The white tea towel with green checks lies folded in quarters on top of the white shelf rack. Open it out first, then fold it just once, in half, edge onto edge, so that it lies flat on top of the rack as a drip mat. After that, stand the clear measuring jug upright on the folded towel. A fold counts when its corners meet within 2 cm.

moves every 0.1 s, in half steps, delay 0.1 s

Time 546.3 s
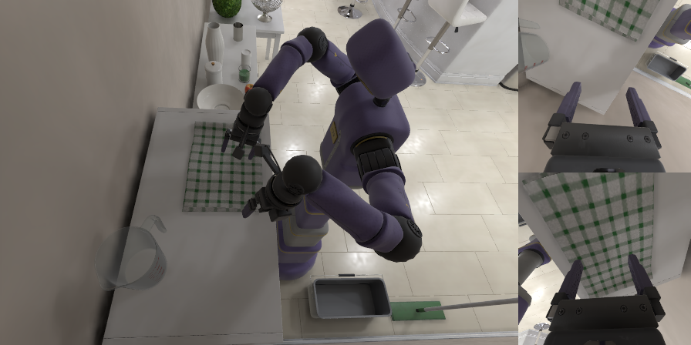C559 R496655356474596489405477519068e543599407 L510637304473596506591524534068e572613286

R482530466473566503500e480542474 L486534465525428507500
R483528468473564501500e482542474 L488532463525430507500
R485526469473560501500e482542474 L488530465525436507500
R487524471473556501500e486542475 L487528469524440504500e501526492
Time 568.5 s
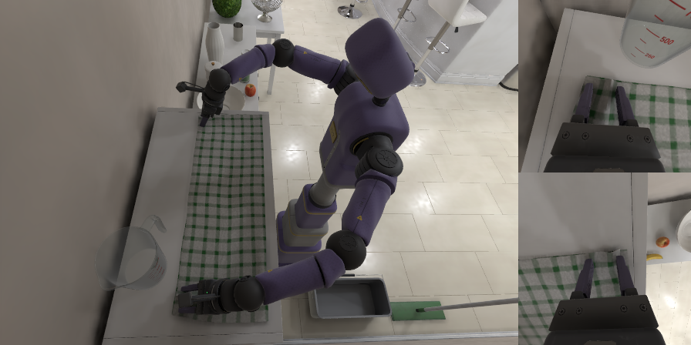C559 R466676406464593500499500600034e532627436 L467675265419559500499500600034e558638286

R506500503500500500490 L507498507500500502490
R506500503500500500490 L505496505500500500490
R506498503500500500490 L505496505500500500490
R506498503500500500490 L505498505500500500490
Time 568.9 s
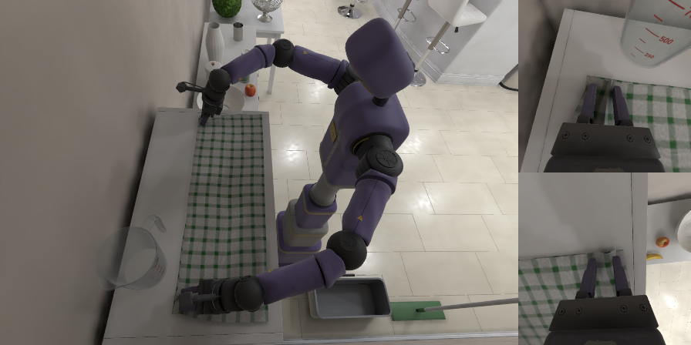C559 R466676406464593500499500600017e531627436 L467675265419559500499500600024e558638286

R506500503500500502493 L505498505500498500490
R506500503500500502493 L505496507500498500493
L507496505498500500493
L507496505498500500495
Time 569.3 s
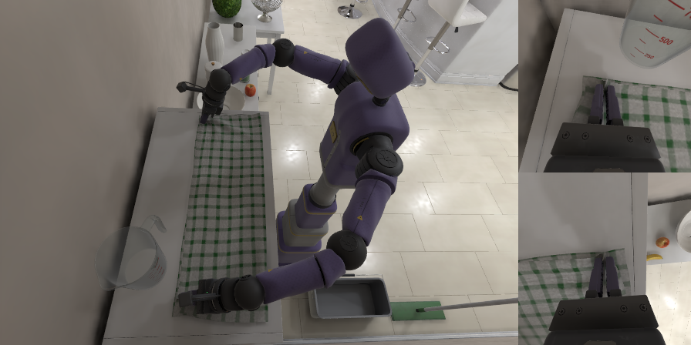C559 R466676406464593500499500600005e532626436 L467675266419559499499500600005e558638286

L505496505500500500500
hold
hold
hold
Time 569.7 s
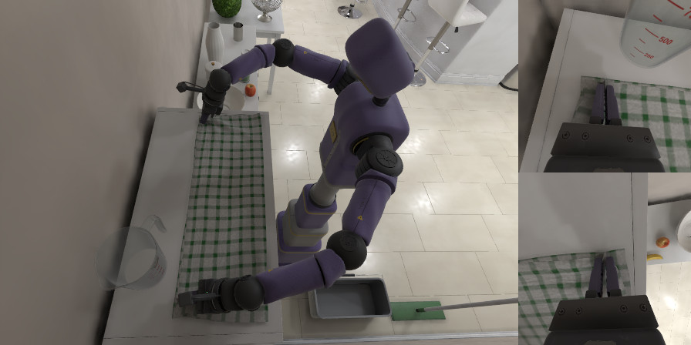C559 R466676406464593500499500600005e532626436 L467675266419559499499500600002e558638286

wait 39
R509484504 L511482504
R518468503 L518466503
R532454504 L534450504
R542448506 L544444506
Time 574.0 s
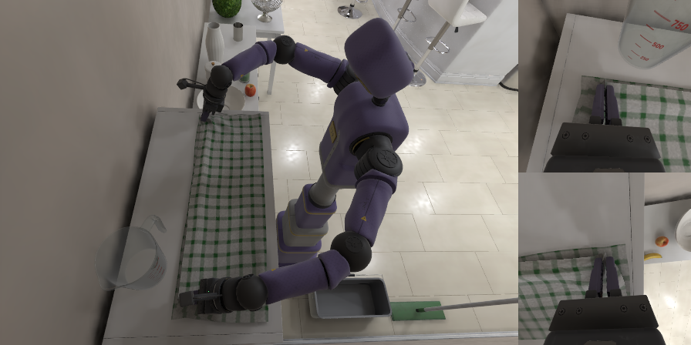C559 R467673406464593500499500600005e532625438 L468672265419559499499500600002e560636285

R534464504 L533462506
hold
L503498505
hold
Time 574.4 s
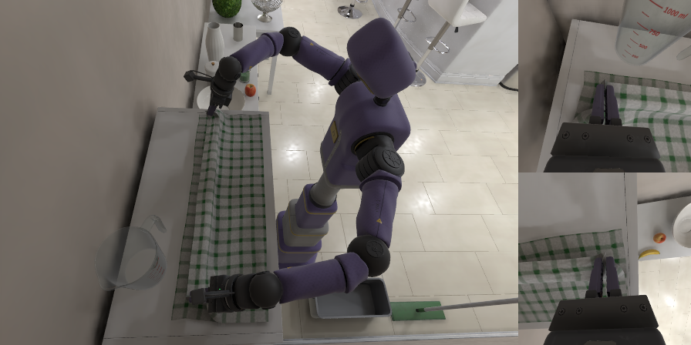C559 R473666406464593500499500600005e535620441 L474665266419559499499500600002e567634282

hold
hold
hold
hold
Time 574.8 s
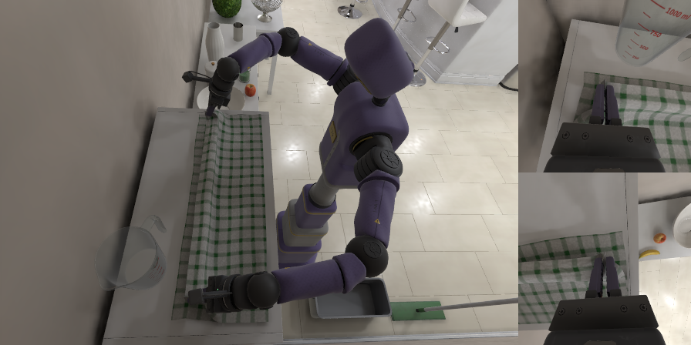C559 R472666406464593500499500600005e535620441 L473665266419559499499500600002e567634282

hold
hold
hold
hold
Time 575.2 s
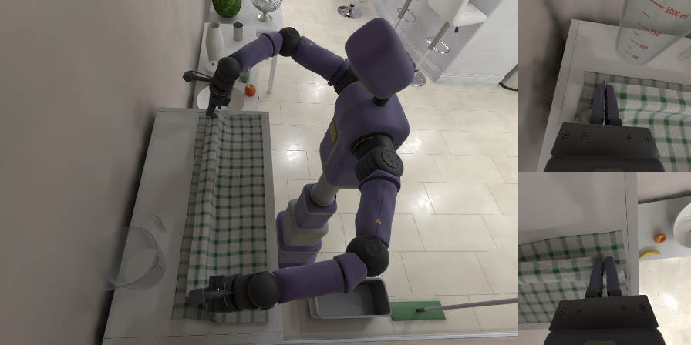C559 R472666406464593500499500600005e535620441 L474665266419559499499500600002e567634282

hold
hold
hold
R536470505500500490500 L536466505499500494500
R570442505500500480500 L568440504499500486500
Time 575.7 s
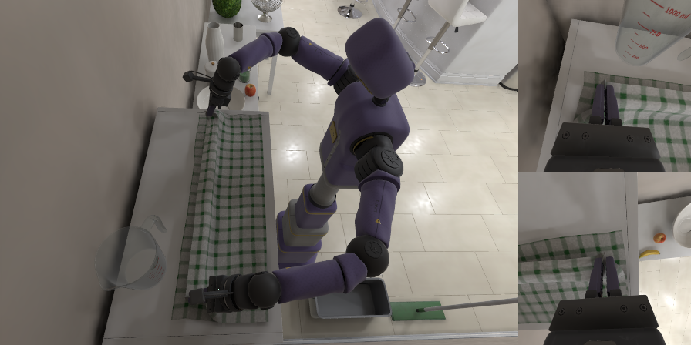C559 R472666406464593500499500600005e535620441 L474665266419559499499500600002e567634282

R591440505500498478500 L589436504499500482500
R599452504500500476500 L597446506500500480500
R603466505502500470500 L601462506500500476500
R607480505500500467500 L605480505501500474500
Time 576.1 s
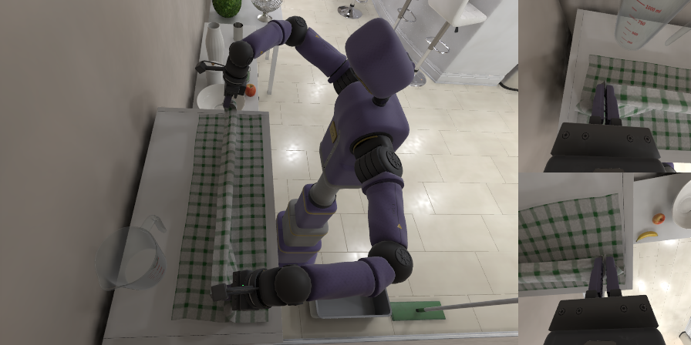C559 R489655406479598499499500600005e540614447 L490653266427568499499500600002e579633279

R609492504500500467500 L609492504501500472500
R609500504502498468500e519492520 L613500505501500472500e539530499
R605506505502498470500 L607508503500500476500
R599512504500500476500 L595514503500500480500
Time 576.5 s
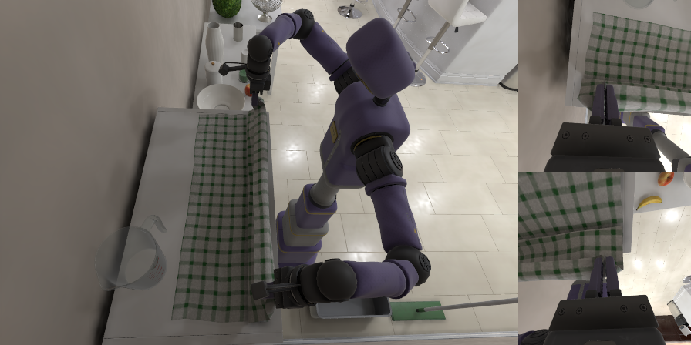C559 R512653406502600500499500600005e545611452 L514651266441581500499500600002e590639278

R589518504500500480500 L587518504499500482500
R580520505499500482500 L580522505501500486500
R577524504501500484500 L577528504501500486500
R577528504501500484500 L577530504501500486500
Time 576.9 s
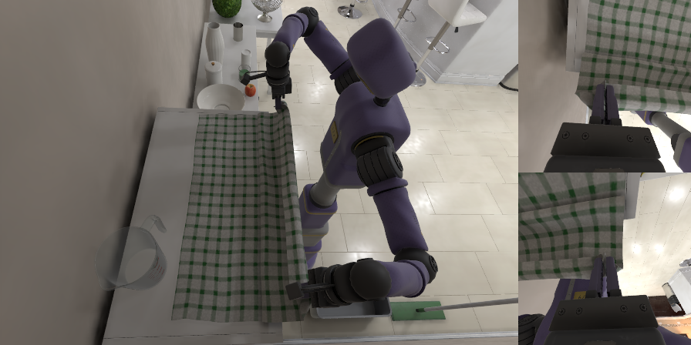C559 R529656406515599500499500600005e548613457 L530654266451587499499500600002e599646279

R579528504501500484500 L577530502500500488500e550516517
R579528504499500484500 L577530502500500488500e557504521
R577528504499500484500 L579530504501500486500e559496523
R570526505501500486500 L572526505500500488500e556490525
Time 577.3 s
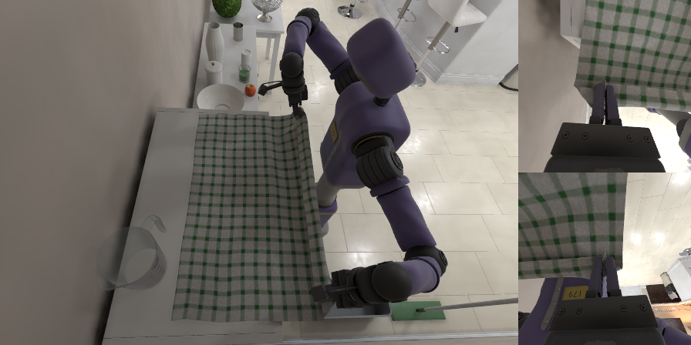C559 R545662407526597500499500600005e551615461 L546661267459591500499500600002e611650284

R546516504500500490500 L546516504499502492500
hold
R504500503
L500498500
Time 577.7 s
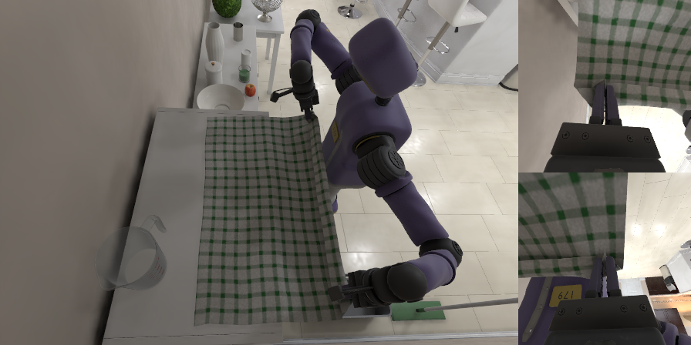C559 R557666407534594500500500600005e551617462 L558666267466594500499500600002e618649287

R504500503
hold
hold
hold
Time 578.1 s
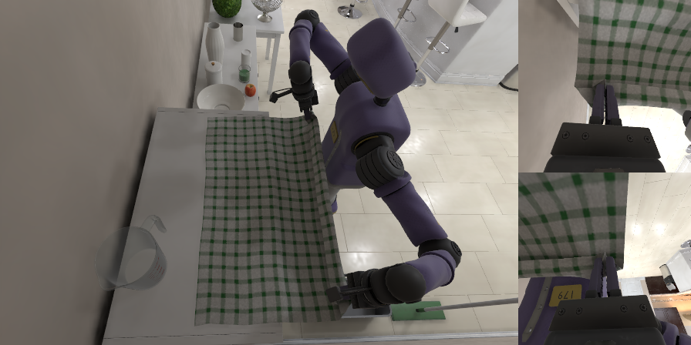C559 R556666407534594500500500600005e551617462 L558666267466594500499500600002e619649287

hold
hold
hold
hold
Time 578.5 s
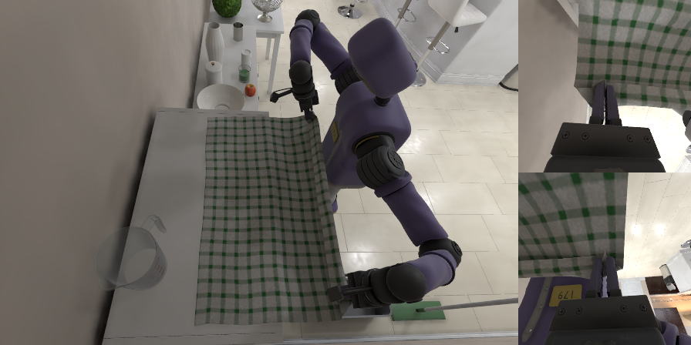C559 R557666407534594500500500600005e551617462 L558666267466594500499500600002e618649287

R469468502501498508500 L473464501499498508500e483470485
R437436501499496516500 L443430502499496514500
R423428500499496518500e501464482 L429422501499498516500
R419434499500498520500 L425428500499498518500
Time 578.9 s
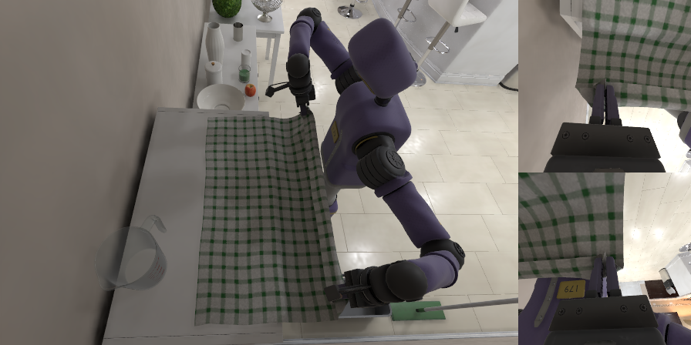C559 R552661407530595500499500600005e551614461 L554661267463593500498500600002e614644284

R414446500500498522500 L417442499498498520500
R410460502499498526500 L411458500498498524500
R400478502498498530500 L400478500499498528500
R390496500500500535500 L392494498498498530500
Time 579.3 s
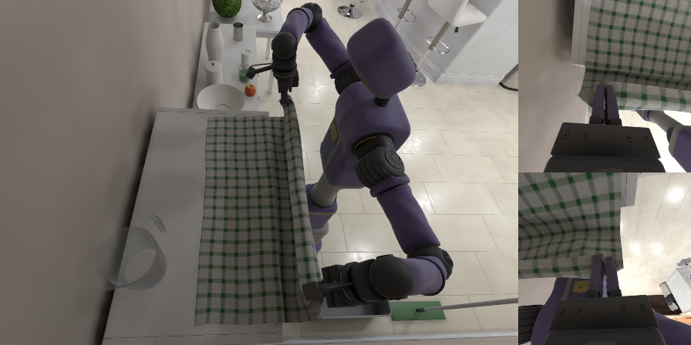C559 R530648406513599500497500600005e549609456 L533646266449586499497500600002e601639279

R388512500499500536500 L392510498499500528500
R391520498499500536500 L399520498497500528500
R404530501498500530500e478512478 L415530499498500524500
R422538502500500524500 L429536499498500520500
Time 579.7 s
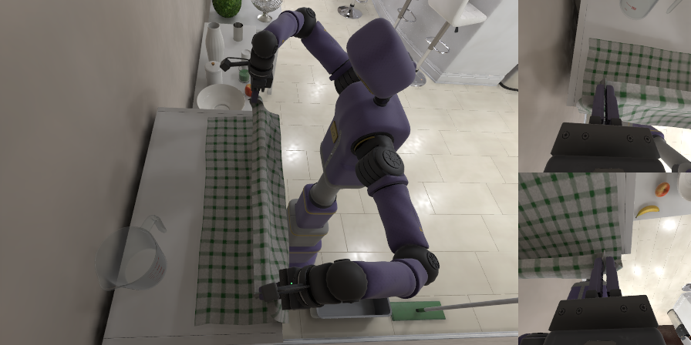C559 R505649405488599499497500600005e544611451 L509648265432574498497500600002e592636278

R435546502500500522500 L439544501499498516500
R436552503500500522500 L443550502499498516500
R438554503498500520500 L443554500499500516500
R443552502499500518500 L445552498499500514500
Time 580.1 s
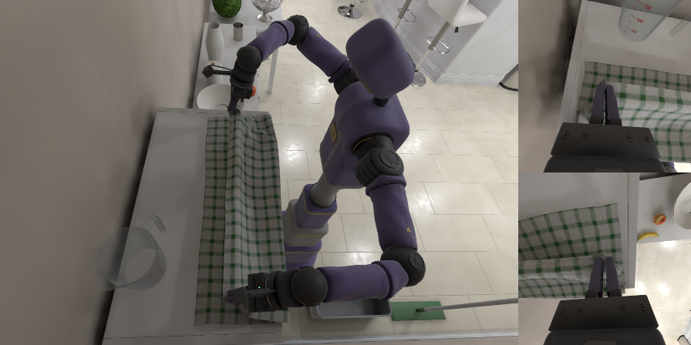C559 R489659404472596499497500600005e540615448 L493658265423564498497500600002e585636278

R465532502500500512500 L467532500498498510500
R491512502
hold
R507498505
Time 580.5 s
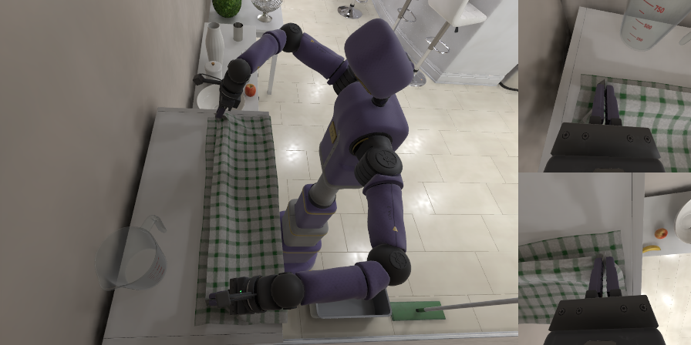C559 R480666404465594499497500600005e537619446 L485665264419559497496500600002e580637279

R503498505500500502500
hold
hold
hold
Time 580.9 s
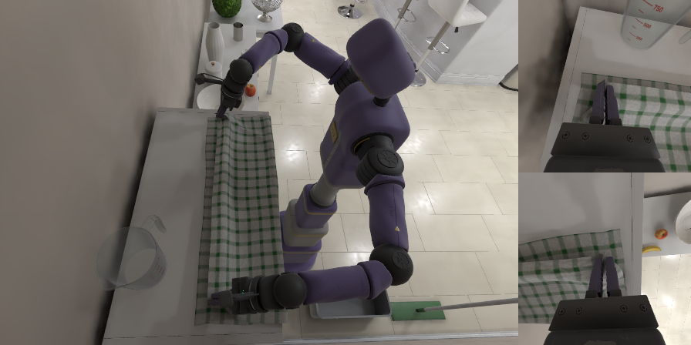C559 R481666404464593499497500600005e537620446 L486665264419558497496500600002e580637279

hold
hold
hold
hold
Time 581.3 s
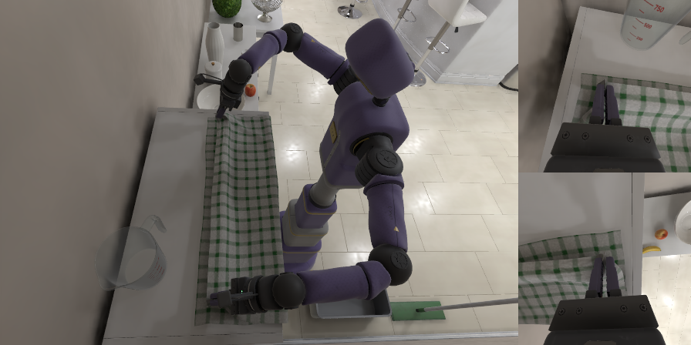C559 R480666404464593499497500600005e537620446 L486665264419559497496500600002e580637279

R490502500524500500500 L489500502476500498500
R478504500549498501500 L478502500452500497500
R472504497557498502500 L472504495443500498500
R476504496552500504500 L476506498447500498500e469498504
